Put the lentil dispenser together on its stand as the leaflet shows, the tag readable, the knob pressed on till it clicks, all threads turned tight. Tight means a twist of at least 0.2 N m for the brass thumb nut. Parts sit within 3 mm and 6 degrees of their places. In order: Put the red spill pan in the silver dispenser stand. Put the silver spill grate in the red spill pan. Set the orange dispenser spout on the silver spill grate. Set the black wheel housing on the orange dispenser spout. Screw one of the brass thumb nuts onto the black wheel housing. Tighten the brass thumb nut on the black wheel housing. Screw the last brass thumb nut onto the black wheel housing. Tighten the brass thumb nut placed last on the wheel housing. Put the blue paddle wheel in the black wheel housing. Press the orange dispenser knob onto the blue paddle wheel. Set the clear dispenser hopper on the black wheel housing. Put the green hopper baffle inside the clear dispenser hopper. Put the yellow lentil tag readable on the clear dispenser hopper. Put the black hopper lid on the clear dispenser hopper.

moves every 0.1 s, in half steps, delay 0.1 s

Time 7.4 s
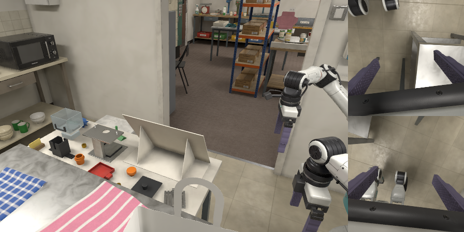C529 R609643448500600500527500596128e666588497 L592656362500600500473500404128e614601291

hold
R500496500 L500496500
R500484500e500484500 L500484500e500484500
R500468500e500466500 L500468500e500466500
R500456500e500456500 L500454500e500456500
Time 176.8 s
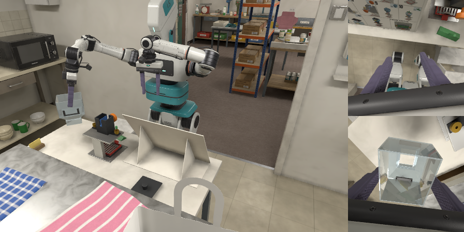C529 R360638540480597488553500415109e367578623 L470628538500600500402500519065e541577521

R546436466498410499500
R547438469500410500500
R549440469500410500500
R554442472500410500500
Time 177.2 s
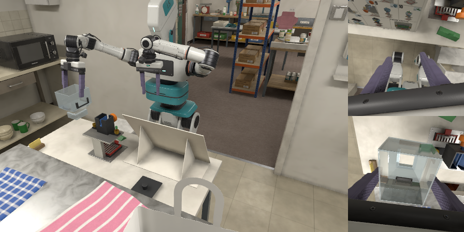C529 R370625532493597478595499468109e368577620 L470628538500600500402500519065e541577521

R559444476499410502500
R566450475498410499500e525486465
R572458471498410499500
R581474466499410502500
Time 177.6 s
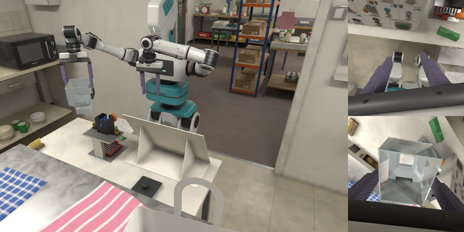C529 R384614527510597478593499536109e374574612 L470628538500600500402500519065e541577521

R589492463499412502500
R590506462500420500500
R582514465500432500500
R563516473500452500500
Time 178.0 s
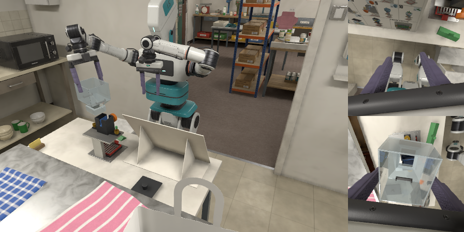C529 R403614518520597488556499583109e384576596 L470628538500600500402500519065e541577521

R541514483498472499500
R519508491498488499500
hold
hold
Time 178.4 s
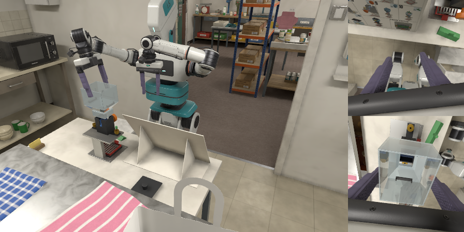C529 R409616516522597490544499590109e387577593 L470628538500600500402500519065e541577521

hold
R492500499502500495500
R485502495502500490500
R482506492503500488500
R484504493503500488500
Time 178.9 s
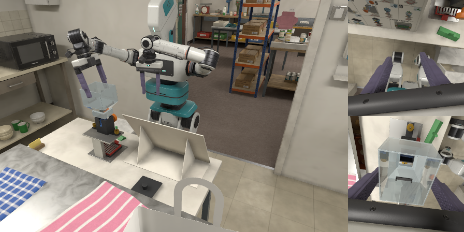C529 R407617515527596491544496590109e388579591 L470628538500600500402500519065e541577521

R493506497
R498508499
R505506502
R511502505
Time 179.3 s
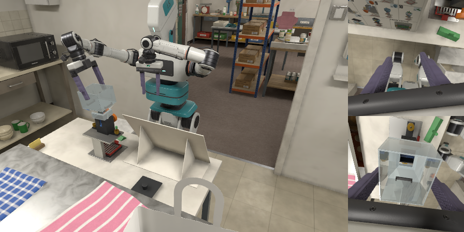C529 R405619514530595492544493590109e388580590 L470628538500600500402500519065e541577521

R512502503499500502500
R510502502498500504500
R512502503498500505500
R512500503498500505500
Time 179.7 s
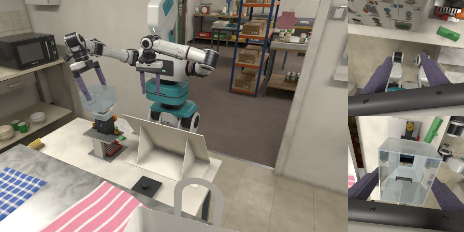C529 R407620515527596492544495589109e386580592 L470628538500600500402500519065e541577521

R510502502498500504500
R508502501497500503500
R508504501497500503500
R506506501497500503500
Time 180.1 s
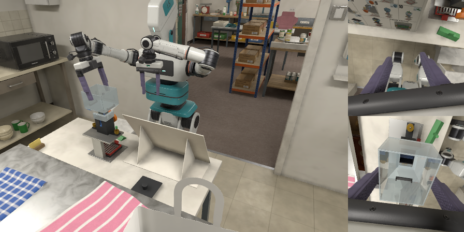C529 R409620516522597490545499590109e386579593 L470628538500600500402500519065e541577521

R503512499
R500520500
R498526499
R498524499
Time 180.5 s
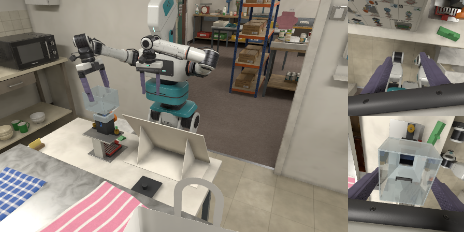C529 R409624516521597489545500589109e383581594 L470628538500600500402500519065e541577521

R498514499500500500500
hold
hold
hold
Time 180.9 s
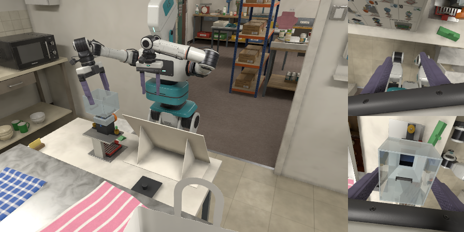C529 R409626516521597489545500590109e383582594 L470628538500600500402500519065e541577521

R500502500500500500519
hold
hold
hold
hold
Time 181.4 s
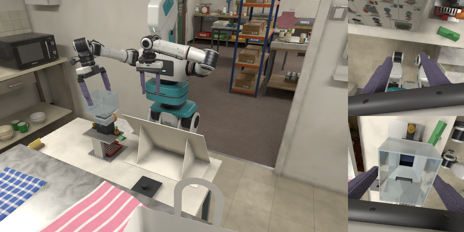C529 R409627516521597489545500590128e383582594 L470628538500600500402500519065e541577521

hold
R498492499
R496480500
R494466504
R490454507
R491454505
